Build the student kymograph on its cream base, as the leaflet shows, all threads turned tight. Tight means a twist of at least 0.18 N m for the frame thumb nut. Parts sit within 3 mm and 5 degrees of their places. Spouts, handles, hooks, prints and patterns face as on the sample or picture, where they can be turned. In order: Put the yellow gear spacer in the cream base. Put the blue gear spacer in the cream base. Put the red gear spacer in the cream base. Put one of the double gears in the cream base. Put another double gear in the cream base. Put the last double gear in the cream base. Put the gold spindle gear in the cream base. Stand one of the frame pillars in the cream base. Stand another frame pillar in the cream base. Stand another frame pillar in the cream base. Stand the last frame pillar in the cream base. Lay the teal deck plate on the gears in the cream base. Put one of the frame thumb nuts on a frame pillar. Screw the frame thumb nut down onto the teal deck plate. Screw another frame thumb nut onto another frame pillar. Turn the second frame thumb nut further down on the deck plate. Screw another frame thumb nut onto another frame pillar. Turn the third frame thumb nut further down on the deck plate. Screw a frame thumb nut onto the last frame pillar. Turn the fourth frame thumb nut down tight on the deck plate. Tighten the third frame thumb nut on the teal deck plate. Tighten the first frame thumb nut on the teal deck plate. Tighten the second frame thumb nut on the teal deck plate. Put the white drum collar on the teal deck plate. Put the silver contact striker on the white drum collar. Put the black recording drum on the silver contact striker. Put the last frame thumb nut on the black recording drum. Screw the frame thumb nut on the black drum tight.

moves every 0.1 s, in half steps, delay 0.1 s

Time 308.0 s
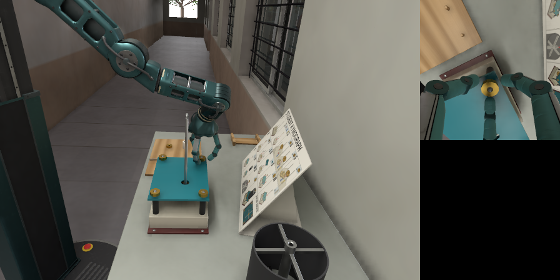C526 R498611448500600500560500420039t500472652i524514653m476514653e448529428

Rt500503500i497498500m503498500
Rt500505500i495497500m505497500
Rt500505500
Rt500505500i495497500m505497500
Rt500505500i495497500m505497500
Rt500505500i495497500m505497500
Rt500501500i499499500m505497500
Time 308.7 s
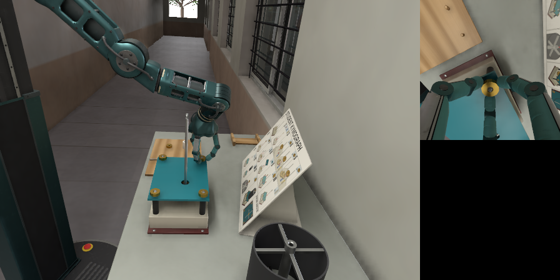C526 R498611448500600500560500420024t500480653i517510653m482510653e448529428

Rt500512494i484491491m516491491
Rt500525486i469482477m530483478
R500502500t500529482i464479471m534480472
R500500500500506500500t500523487i470483478m528484479
R502500500500544500500t500525485i467481474m531482476
